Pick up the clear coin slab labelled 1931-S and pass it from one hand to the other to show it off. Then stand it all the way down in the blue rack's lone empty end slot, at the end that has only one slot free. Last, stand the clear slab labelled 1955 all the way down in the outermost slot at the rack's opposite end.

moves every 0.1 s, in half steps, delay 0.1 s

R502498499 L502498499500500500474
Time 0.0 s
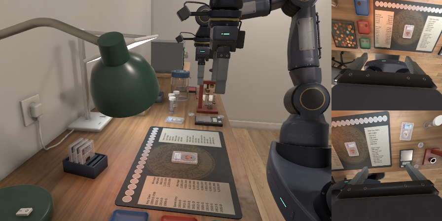C520 R536550475500600500513500599110e613476466 L532533384500600500513500599110e585473327

L501504502
L500512509
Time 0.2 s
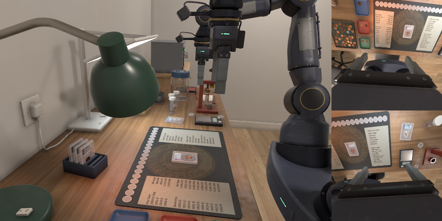C520 R536550475500600500513500599110e613476466 L532534384500600500513500599109e585473327

L497532523500500504500
L493554541500500509500
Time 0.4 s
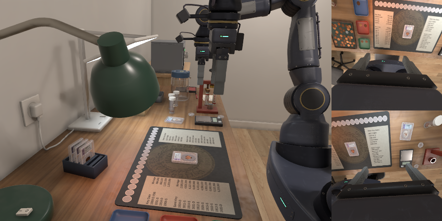C520 R536550475500600500513500599110e613476466 L531536386499600500513500599084e584473328

L487578555501500513500
L484594566504500519500
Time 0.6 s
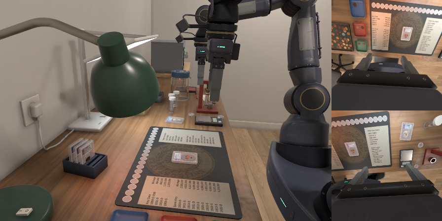C520 R536550475500600500513500599110e613476466 L530544392495600500513501599084e582474332

L482602570503500521500
L483602572503500521500
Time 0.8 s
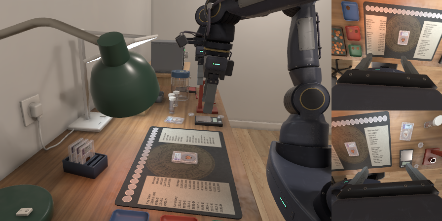C520 R536550475500600500513500599110e613476466 L528555400488599501513501599084e580474338

L483602572504500519500
L483602572504500516500
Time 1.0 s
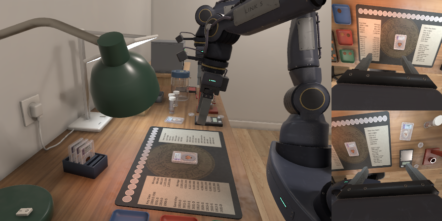C520 R536550475500600500513500599110e613476466 L526566407481598501513501599084e577476346

L485600568504500511500
L488594561503500510500
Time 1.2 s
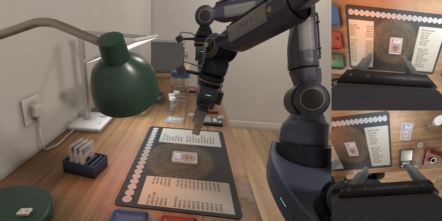C520 R536550475500600500513500599110e613476466 L525576414477597502513501599084e573479356

L491582546
L494568531502500503500
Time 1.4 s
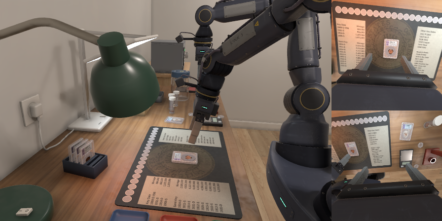C520 R536550475500600500513500599110e613476466 L523585420475597503513501599084e571483364

L496550518
L498530508
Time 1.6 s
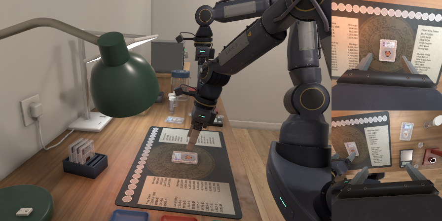C520 R536550475500600500513500599110e613476466 L523591422475597503513500599084e570485368

L501514502
L502504499
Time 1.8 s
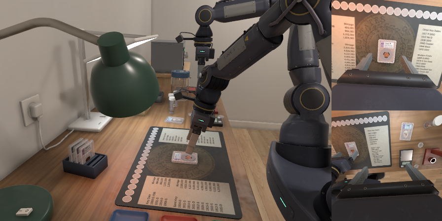C520 R536550475500600500513500599110e613476466 L523593422474597503513500599084e569486369

L502500499
hold
hold
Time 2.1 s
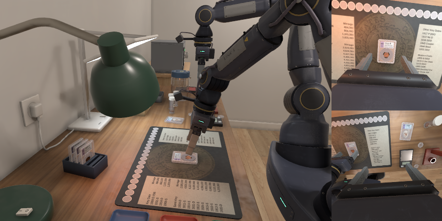C520 R536550475500600500513500599110e613476466 L523593423474597503513500599084e569486369

hold
hold
L503496496
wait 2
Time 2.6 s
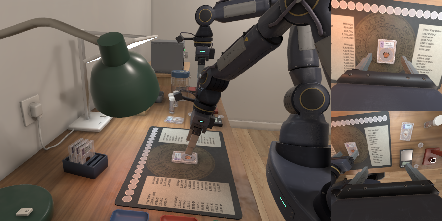C520 R536550475500600500513500599110e613476466 L523593422474597503513500599084e569486369

hold
L501508497
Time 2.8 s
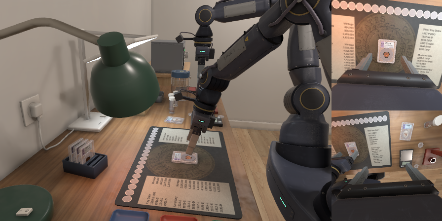C520 R536550475500600500513500599110e613476466 L523593422474597503513500599084e569486369

L501518497
L503534496
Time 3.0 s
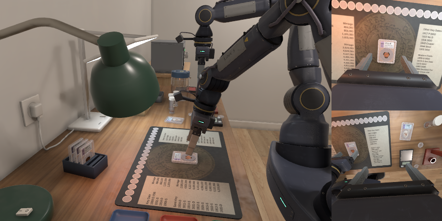C520 R536550475500600500513500599110e613476466 L523594422474597503513500599084e569486369

L503542498
L502538499
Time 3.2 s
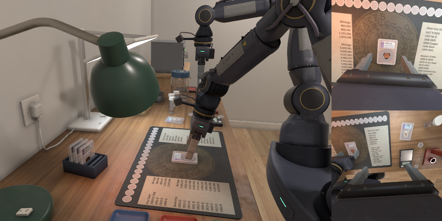C520 R536550475500600500513500599110e613476466 L523600422474597503513500599084e568489372

L501526497500500500493
hold
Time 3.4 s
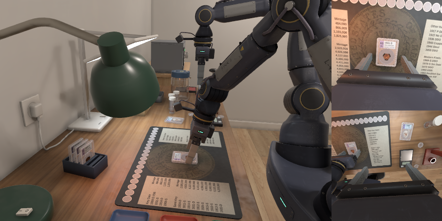C520 R536550475500600500513500599110e613476466 L523603422475597503513500599084e567490374

L501502497
hold
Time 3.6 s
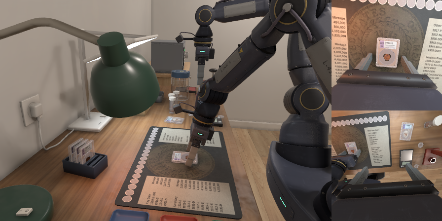C520 R536550475500600500513500599110e613476466 L523603422475597503513500599083e567490374

L502498499501500502493
hold
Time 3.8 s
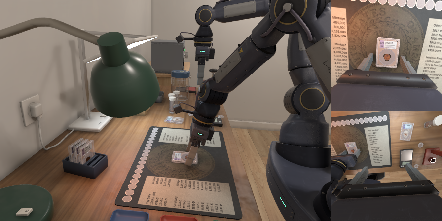C520 R536550475500600500513500599110e613476466 L523603422475597503513500599071e567490374

L502498499500500500493
hold
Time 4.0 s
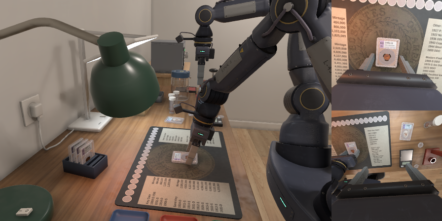C520 R536550475500600500513500599110e613476466 L523603422474596503513500599064e567490374

L501498497500500500493
hold
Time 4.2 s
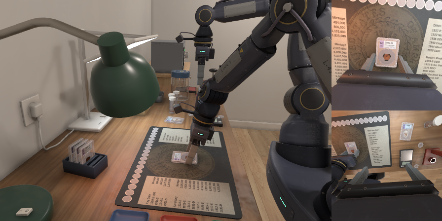C520 R536550475500600500513500599110e613476466 L523603422474597503513500599063e567490374

L501498497500500500493
Le490502494
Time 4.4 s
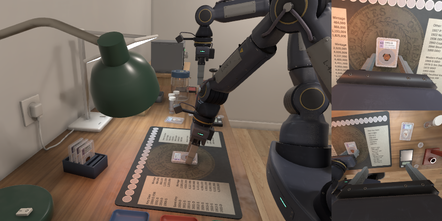C520 R536550475500600500513500599110e613476466 L523603422474597503513500599063e567490374

Le482504487
R501498497500500500493 Le480504484
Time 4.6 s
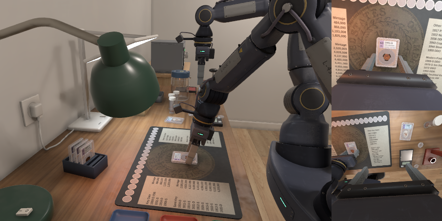C520 R536550475500600500513500599110e613476466 L523603422474597503513500599063e566490373

R499498494 L500488500
R495498487 L500476500501500502500
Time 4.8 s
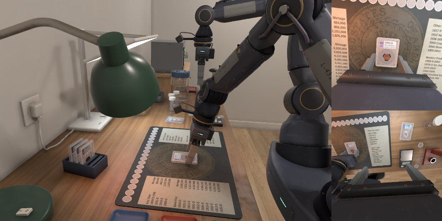C520 R536550475500600500513500599110e612477466 L523603422474597503513500599063e564490371

R481500465498500501500 L497458502500500509500
R461502439497500502493 L492444502499500519500
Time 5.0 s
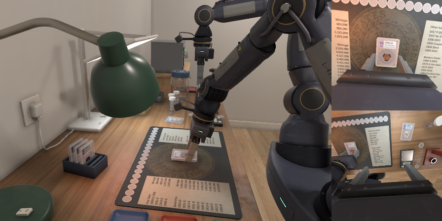C520 R534550472500600499513501599103e611477466 L523599422472596503513500599063e566489370

R442506413492498502493 L481436504497502540500
R431508397489498504493 L476436502496504559500
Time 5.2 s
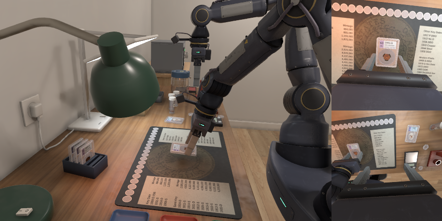C520 R528551464500600497513503599096e606477466 L520592423461592503513503599063e573486372

R428508391487498505493 L475436505495504569500
R427508390485498506493 L475434505494504572500
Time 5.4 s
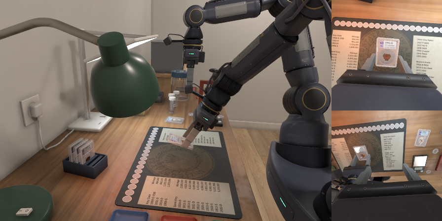C520 R521552453498600492512508599089e598479465 L518586423440580502513507599063e587484378

R429510393487498505495 L478438505493502566500
R436512405490498506500 L481448504493500554500
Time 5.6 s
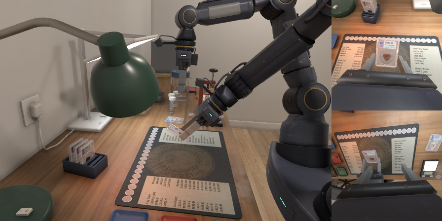C520 R513553442497599487511513599084e591480464 L515580424423564501512513598063e602487386

R446518420 L488462502496500534500
R462520441 L494476501500500516500
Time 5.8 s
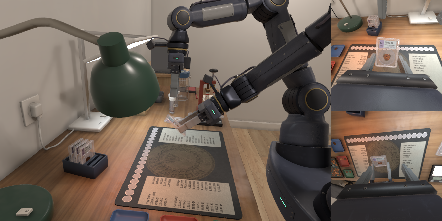C520 R507555433496599485510515598084e584482461 L514576425415553500510516598063e610491390

R478520464 L498486501
R491516484498500501500
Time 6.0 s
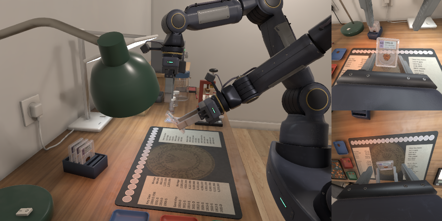C520 R505557429496599485510515598084e581483460 L513574425414551500509516598063e611491391

R499508494
hold
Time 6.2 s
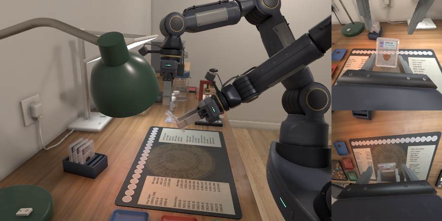C520 R504559428495599484510516598084e580484460 L513574425414551500509516598063e611491390

hold
hold
hold
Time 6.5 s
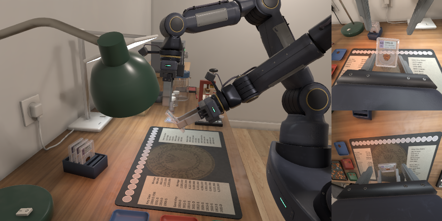C520 R504559428495599484510516598084e580484460 L513574425414551500509516598063e610491391

hold
R503498498
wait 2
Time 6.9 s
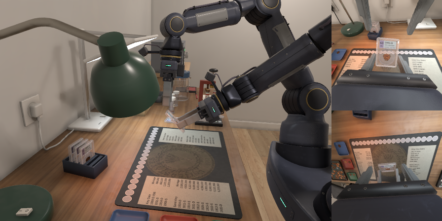C520 R504559428495599484510516598084e580484460 L513574425414551500509516598063e610491391

hold
R503506496
R502516495
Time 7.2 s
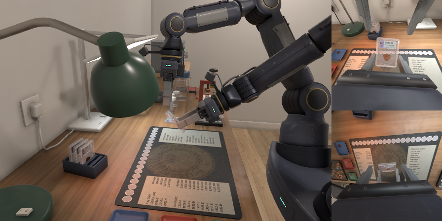C520 R504559428495599484510516598084e580484460 L513574425414551500509516598063e610491391

R501532493
R498542492501498502500
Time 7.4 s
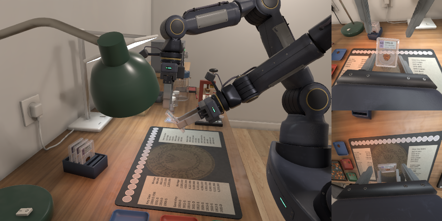C520 R504562428495599484510516598084e579484460 L513574425414551500509516598063e610491391

R498538492
R502524495
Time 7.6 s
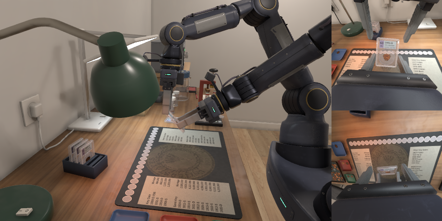C520 R504567427495599484509516598084e578485460 L513574425414551500509516598063e610491391

R503510496
hold
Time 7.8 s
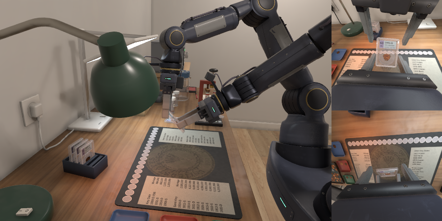C520 R504568427495599484509516598084e577485460 L513574425414551500509516598063e610491391

hold
R501498497500500500493
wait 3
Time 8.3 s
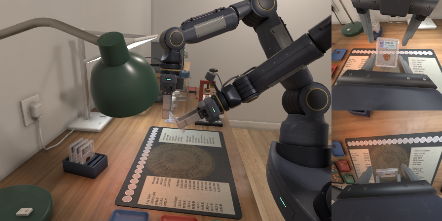C520 R504568427495599484509516598084e577485460 L513574425414551500509516598063e610491391

hold
R502498499500500500493
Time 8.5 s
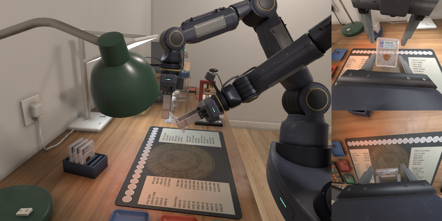C520 R504568427495599484509516598077e577485460 L513574425414551500509516598063e610491391

hold
R502498499500500500493
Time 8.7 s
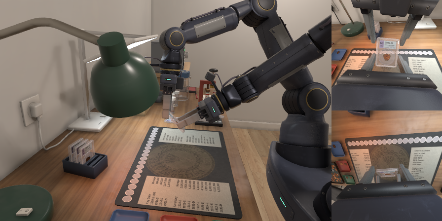C520 R504568427495599484509516598070e577485460 L513574425414551500509516598063e610491391

hold
R501500497500500500493
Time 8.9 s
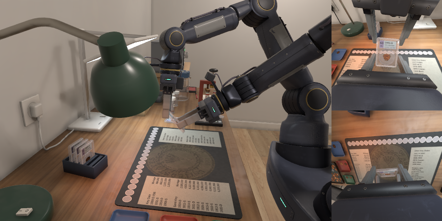C520 R504568427495599484509516598063e577485460 L513574425414551500509516598063e610491391

hold
R501498497501500502493
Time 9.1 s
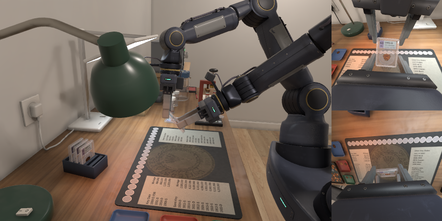C520 R504568427495599484509516598063e577485460 L513574425414551500509516598063e610491391

hold
hold
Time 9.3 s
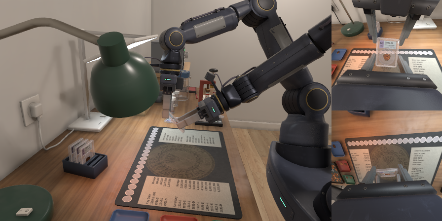C520 R504568427495599484509516598063e577485460 L513574425414551500509516598063e611491391

hold
L503498496500502500521
